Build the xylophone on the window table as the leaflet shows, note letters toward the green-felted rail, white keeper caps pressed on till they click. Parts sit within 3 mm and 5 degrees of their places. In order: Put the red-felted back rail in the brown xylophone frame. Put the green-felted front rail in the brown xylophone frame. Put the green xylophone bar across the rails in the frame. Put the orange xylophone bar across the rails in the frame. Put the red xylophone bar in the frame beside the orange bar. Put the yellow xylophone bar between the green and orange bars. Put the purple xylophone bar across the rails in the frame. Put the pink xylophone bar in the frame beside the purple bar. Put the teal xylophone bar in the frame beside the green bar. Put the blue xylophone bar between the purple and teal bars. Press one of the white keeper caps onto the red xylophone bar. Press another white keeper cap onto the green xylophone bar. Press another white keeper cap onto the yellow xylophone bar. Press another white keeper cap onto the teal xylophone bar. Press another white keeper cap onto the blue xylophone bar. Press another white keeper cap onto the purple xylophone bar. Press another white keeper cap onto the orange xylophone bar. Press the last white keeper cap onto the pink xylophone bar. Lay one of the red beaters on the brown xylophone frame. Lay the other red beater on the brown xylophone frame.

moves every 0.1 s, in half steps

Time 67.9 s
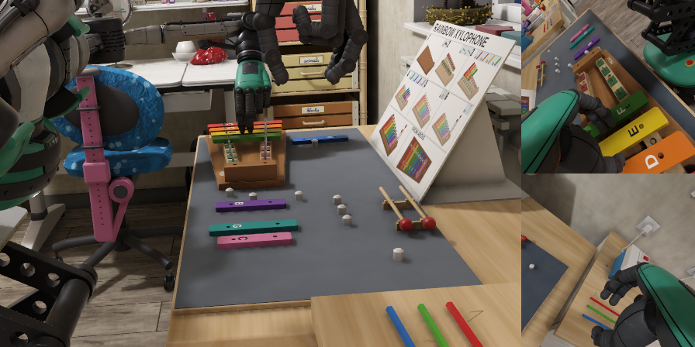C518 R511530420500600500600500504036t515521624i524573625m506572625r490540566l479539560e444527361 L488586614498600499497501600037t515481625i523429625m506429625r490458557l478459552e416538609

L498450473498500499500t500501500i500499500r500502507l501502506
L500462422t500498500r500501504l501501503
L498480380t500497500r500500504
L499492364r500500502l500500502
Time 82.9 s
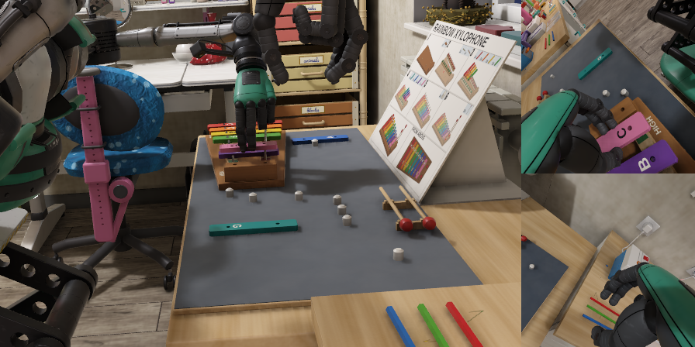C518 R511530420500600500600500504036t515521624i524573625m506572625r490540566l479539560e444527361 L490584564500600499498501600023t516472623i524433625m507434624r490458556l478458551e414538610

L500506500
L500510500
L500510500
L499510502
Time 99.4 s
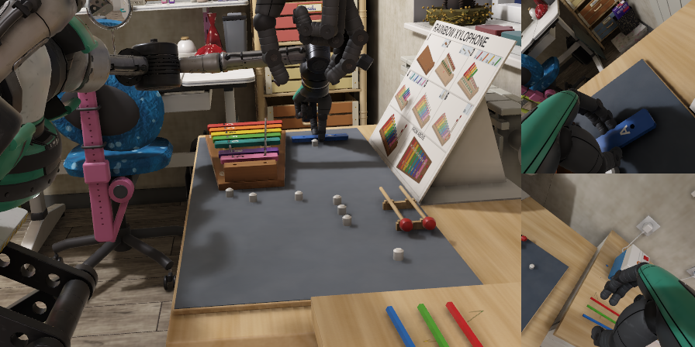C518 R511530420500600500600500504036t515521624i524573625m506572625r490540566l479539560e444527361 L529597626499600499507499400023t515471623i523433625m507433624r490459557l479459552e445552598

L491416492500518500500t501489497r499499499l500499499
L482402484500536500500
L475424477500552500500
L471460472500564500500m499506498r500498499
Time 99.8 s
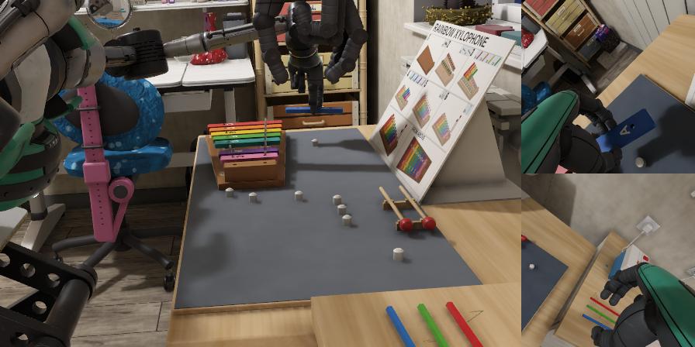C518 R511530419500600501600500504036t515521624i524573625m506572625r490540566l479539560e444527361 L525581622499600500480500402023t515471623i523433625m507433624r490458556l478459551e438546603

L470488469499570502500
L470496469497572501500
L468500468497572501500
L467500470498572499500
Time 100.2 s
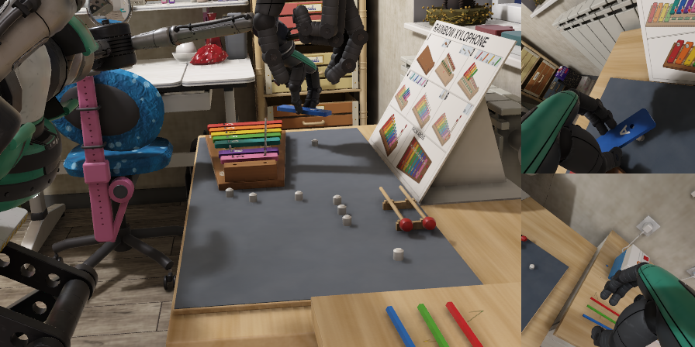C518 R511530420500600501600500504036t515521624i524573625m506572625r490540566l479539560e444527361 L519580616499600500435499424023t515472623i523433625m506433624r490457556l478459551e421542608

L468500468498572499500
L468498468498572499500
L468498468498572499500
L469500471498570499500
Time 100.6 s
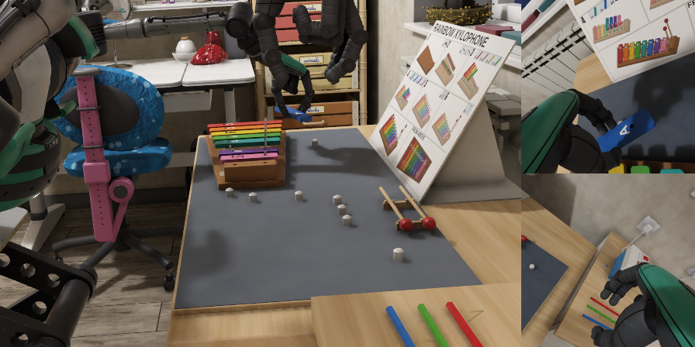C518 R511530420500600501600500504036t515521624i524573625m506572625r490540566l479539560e444527361 L513580610499600501406500465023t515472623i523433625m506433624r490457556l478459551e407535610

L469500471497570501500
L470500469497572501500e471492498
L470500469498572499500
L470500469498572499500
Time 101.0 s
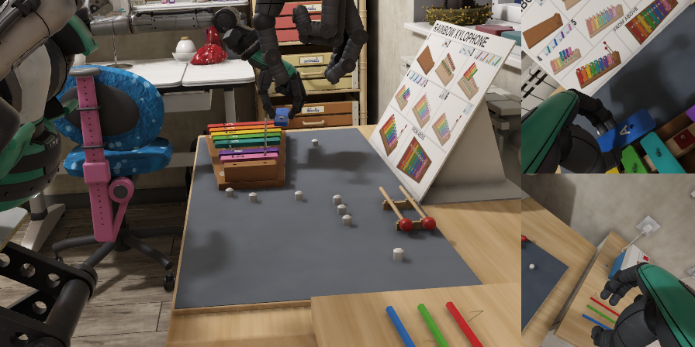C518 R511530420500600501600500504036t515521624i524573625m506572625r490540566l479539560e444527361 L507580604500600501400500508023t515472623i523433625m506433624r490457556l478459551e400532609

L469500471497572501500
L470500469497572501500
L470498469497572501500
L468500468497572501500
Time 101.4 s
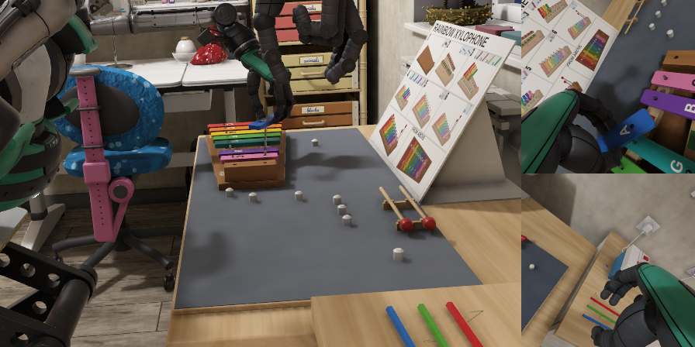C518 R511530420500600501600500504036t515521624i524573625m506572625r490540566l479539560e444527361 L500579597500600500420500560023t515472623i523433625m506433624r490457556l478459551e400532609

L470500469497572501500
L470500469499572502500
L470500469499572502500
L470500469499572502500
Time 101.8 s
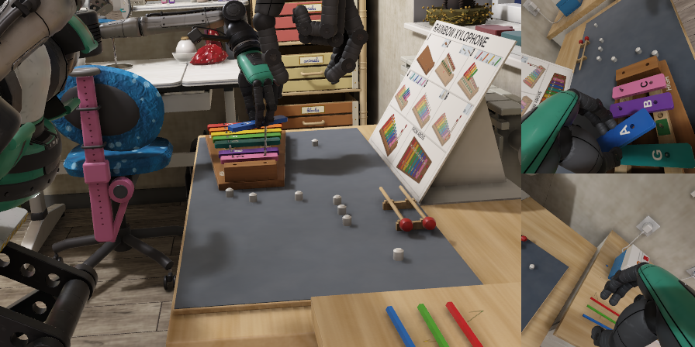C518 R511530420500600500600500504036t515521624i524573625m506572625r490540566l479539560e444527361 L494579590500600500459500591023t515472623i523433625m506433624r490457556l478459551e404534610

L470502469499570502500
L473508471499562502500
L481522481499542502500
L491530492499522502500
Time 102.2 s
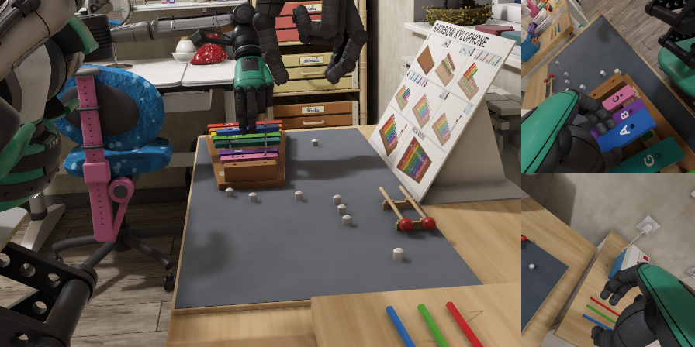C518 R511530419500600501600500504036t515521624i524573625m506572625r490540566l479539560e444527361 L489582585500600499495501600023t515472623i523433625m506433624r490457556l478459551e410537610

L497524498
hold
hold
hold
hold
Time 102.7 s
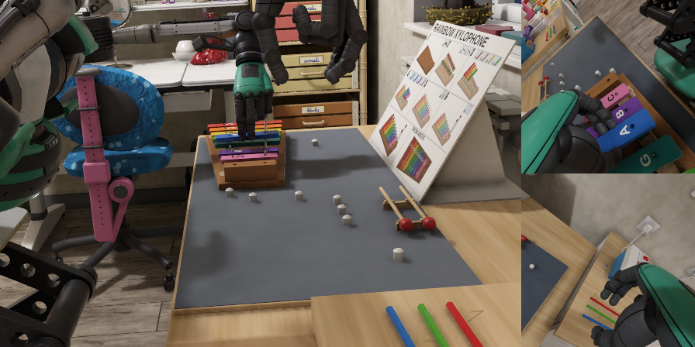C518 R511530420500600501600500504036t515521624i524573625m506572625r490540566l479539560e444527361 L489584585500600499496501600023t515472623i523433625m506433624r490457556l478459551e410537610

L499500497497500501500
L500504496496502500500
L499508497497502501500
L500510500t500489498i500507499m500505499
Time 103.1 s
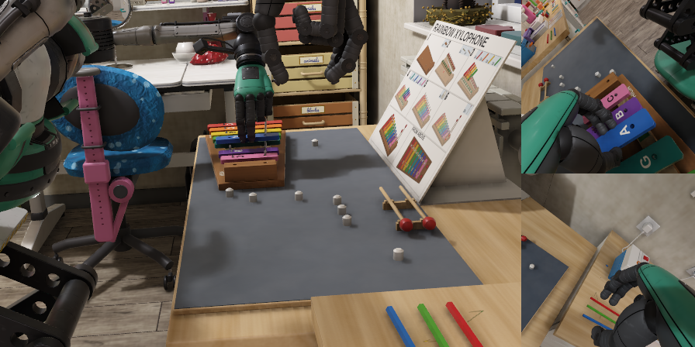C518 R511530420500600500600500504036t515521624i524573625m506572625r490540566l479539560e444527361 L489585585499600497497503600023t515472623i523433625m506433624r490457556l478459551e411538610

L500512500
L500512500
L500512500
L500508500
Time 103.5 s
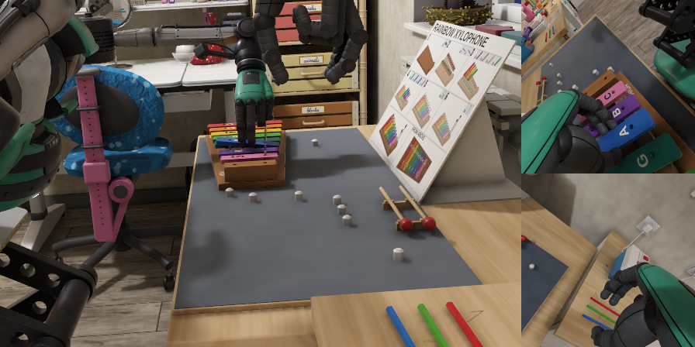C518 R511530420500600501600500504036t515521624i524573625m506572625r490540566l479539560e444527361 L489588585499600497497503600023t514472624i524434625m506433625r490457556l478459551e411538610

hold
Lt502486497i499508498m500507498
hold
hold
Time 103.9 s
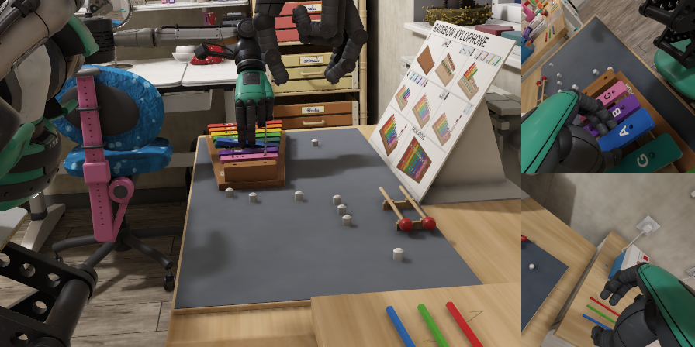C518 R511530419500600501600500504036t515521624i524573625m506572625r490540566l479539560e444527361 L489588585499600497497503600023t514472624i524434625m506434625r490457556l478459551e411538610

L497492501
L497482501
L500478500
L500480500t502487496i499506498m500508497
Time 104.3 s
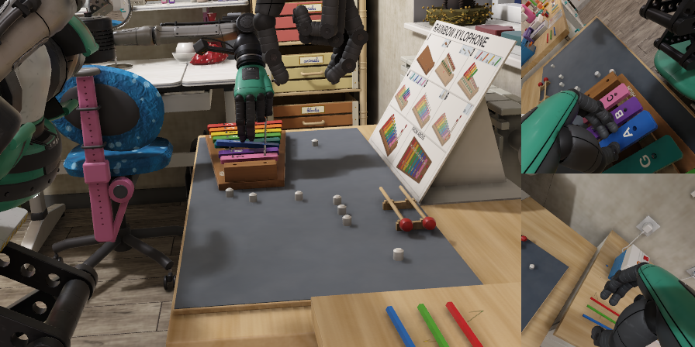C518 R511530420500600500600500504036t515521624i524573625m506572625r490540566l479539560e444527361 L489585585499600497497503600011t515464623i523438624m506439624r490457556l478459551e411538610

Lt501491497m500504499
Li500502500
L500498500t499510504i501495503m500497503r500503510l501502508
Lt499507504i501498502m500500503
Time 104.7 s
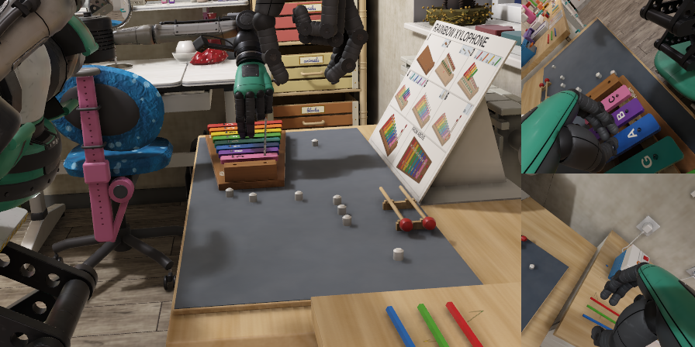C518 R511530420500600500600500504036t515521624i524573625m506572625r490540566l479539560e444527361 L489584585499600497497503600006t515461623i523440625m506441624r490459561l479460556e411537610

Lt499504503i501501501m500501502
Lt500497501i500505500m500505500l500500502
Lt500495500i500505500m500505500
Lt500495500i500505500m500505500
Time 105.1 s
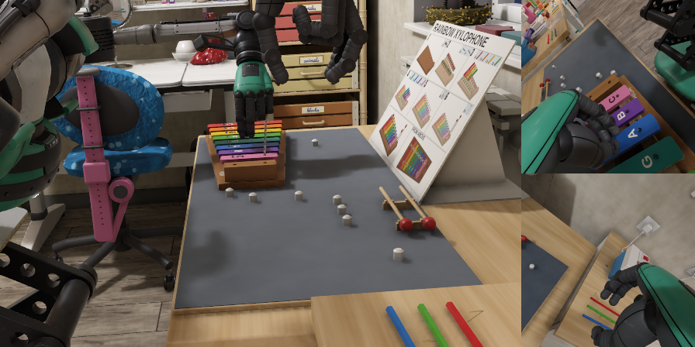C518 R511530420500600500600500504036t515521624i524573625m506572625r490540566l479539560e444527361 L489584585499600497497503600000t515460624i524445625m506446626r490460566l479461559e411537610

L500498500t500496500i500505500m500505500
L500494500t500498499i500501499m500501499
L499488502498500499500t501492497i499503498m500504498r500500499l500500499
L499486502496500500500t501486495i498505498m500506497r500500497l501500497
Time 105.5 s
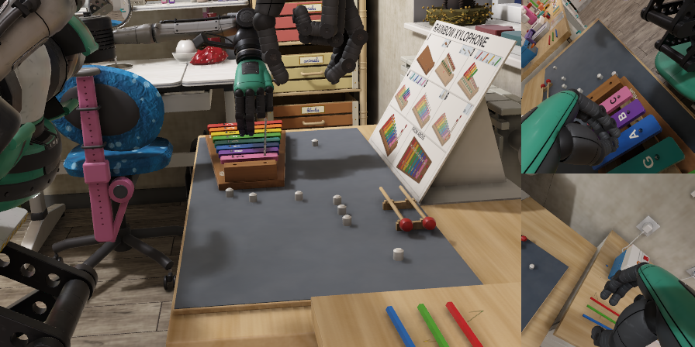C518 R511530420500600500600500504036t515521624i524573625m506572625r490540566l479539560e444527361 L489583585499600497497503600000t515457624i524447625m506448625r490460566l479461559e411537610

L499486502t501491497i499504499m500505498
L499488502t500497499i500502500m500502499r500500497l501499497
L499488502498500499500r500500497l500500498
L499488502t500497499l500499498
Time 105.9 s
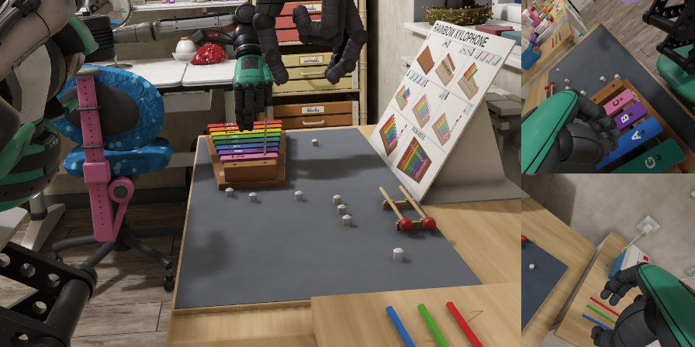C518 R511530420500600500600500504036t515521624i524573625m506572625r490540566l479539560e444527361 L489580585500600495497505600000t515457624i524448625m507448625r490460561l479460555e411537610

L499488502496500500500r500499498
L500496500r500499499
L502506501r500499500
L500512500
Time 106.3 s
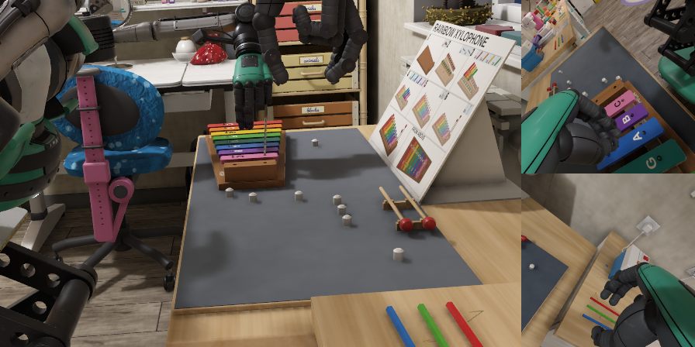C518 R511530420500600501600500504036t515521624i524573625m506572625r490540566l479539560e444527361 L489580585500600493497507600000t515457624i524448625m507448625r490459560l479459554e411537610

L500512500
L500512500
L500512500
hold
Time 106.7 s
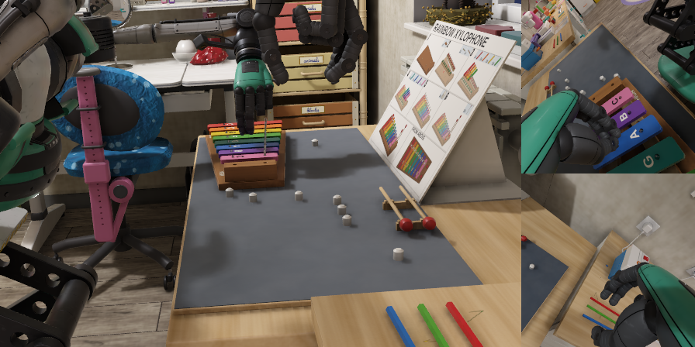C518 R511530420500600500600500504036t515521624i524573625m506572625r490540566l479539560e444527361 L489582585500600493497507600000t515457624i524448625m507448625r490459560l479459554e411537610

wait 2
Lt500497499
L500496500l500500501
L500494500
L500494500
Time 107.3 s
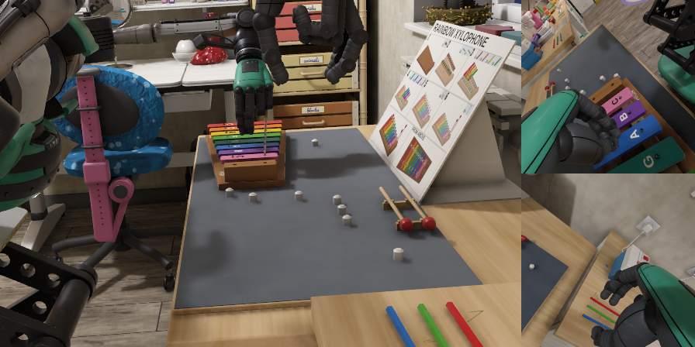C518 R511530420500600500600500504036t515521624i524573625m506572625r490540566l479539560e444527361 L489582585500600493497507600000t515457624i524448625m507448625r490459560l479459555e411537610

hold
hold
hold
L509490508502496501500
L522482521503490499500m499501500
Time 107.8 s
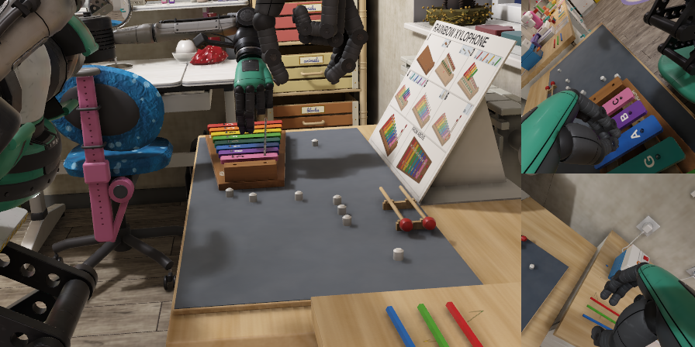C518 R511530420500600500600500504036t515521624i524573625m506572625r490540566l479539560e444527361 L490581586500600493496507600000t515457624i524448625m507448625r490459560l478459555e411538610

L550486544503478499500t500501500i500498500m499497500r500500501l500501501
L574496566504466500500t500509500i500491500m500491500r500501503l501501503
L586500577504462500500t500515500m500489500r500502504l501502503
L590500579504460500500t500514500i500489500m500489500l500501503
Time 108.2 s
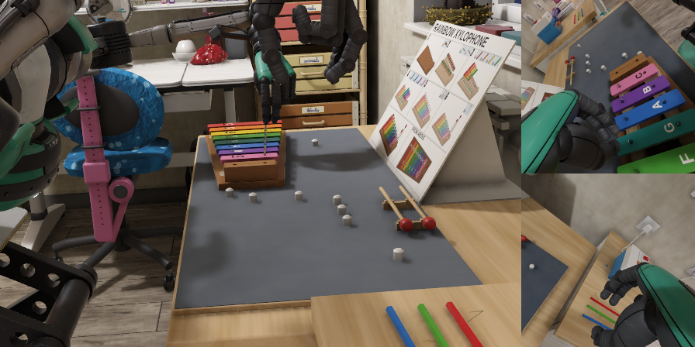C518 R511530420500600500600500504036t515521624i524573625m506572625r490540566l479539560e444527361 L503579598500600495477505597009t515465624i524441625m506440625r490460563l479461558e421541608

L589502576506460502500r500500502l500500502
L587510575507462500500
L573534564507468500500r500499501
L556558550506474499500
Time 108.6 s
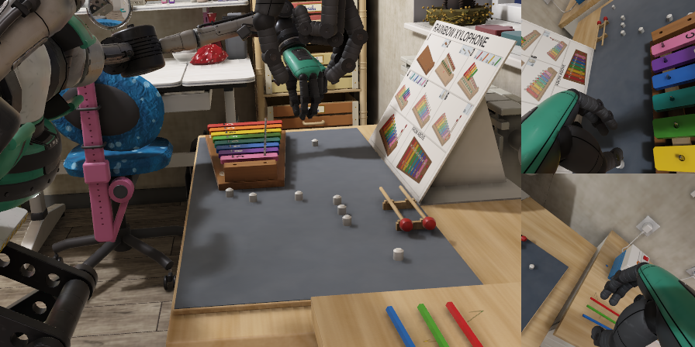C518 R511530420500600500600500504036t515521624i524573625m506572625r490540566l479539560e444527361 L520582612500600498453502588024t515473624i524434625m506434625r490460566l479461560e437544603

L531560529
L513546513504494498500
L502524504
Le495494504
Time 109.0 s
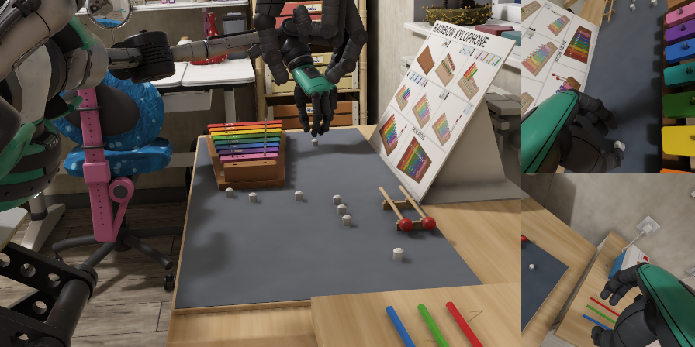C518 R511530420500600500600500504036t515521624i524573625m506572625r490540566l479539560e444527361 L524592616500600499447501585024t515473624i524434625m506434625r490460566l479461560e441547601

hold
hold
hold
L502514504499500502500
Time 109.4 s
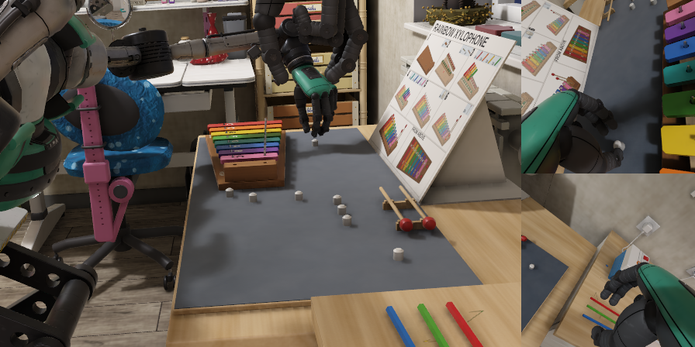C518 R511530420500600500600500504036t515521624i524573625m506572625r490540566l479539560e444527361 L524592616501600500447501585024t515473624i524434625m506434625r490460566l479461560e441546601

L505528508t500498500i500502500m500502500
L506532506i500501500m500501500
L503524502t500493499i499503499m500503499r500500498l500500498
L502512501t499500500i499500500m501500500r500500501l501500500
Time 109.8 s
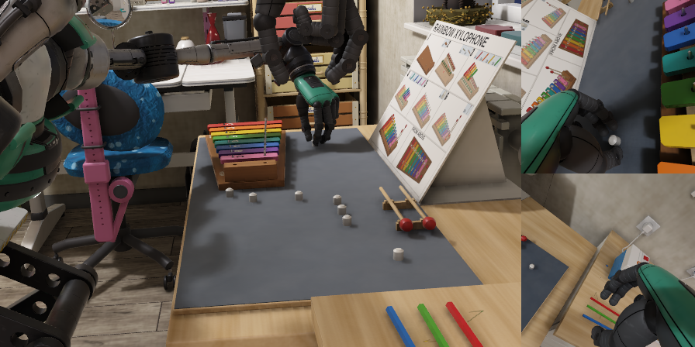C518 R511530420500600500600500504036t515521624i524573625m506572625r490540566l479539560e444527361 L525598617500600499447501585019t515470624i524436625m506435625r490460565l479461559e444548599

L500504500t500497500i500502500m500502500r499500500l500500499
Lt500502501i501500501m500500501r500500501l500500501
Lt500498500m500501500
Lt500493498i499503499m500504499r500500498l500500499
Lt500496500i500505500m500505500r500500501l501500500
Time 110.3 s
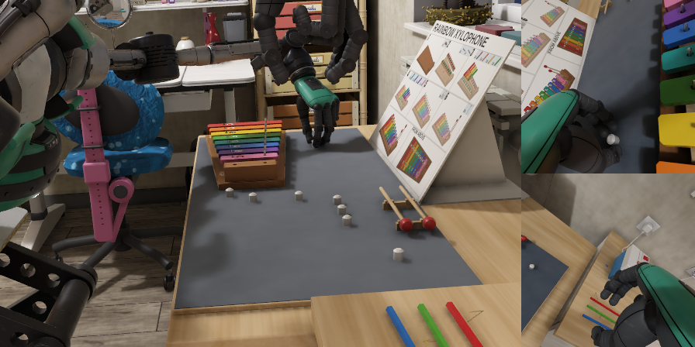C518 R511530420500600500600500504036t515521624i524573625m506572625r490540566l479539560e444527361 L525598617500600499447501585015t515467624i524437625m506438625r490460565l479461559e444548599

Lt500500501i500503500m500502500r500500501l500500501
Lt500499500i500501500r500500501l500500501
Lt501492498i499504499m500504499r500500497l500500497
Lt501493498i499503499m500503499l501500497
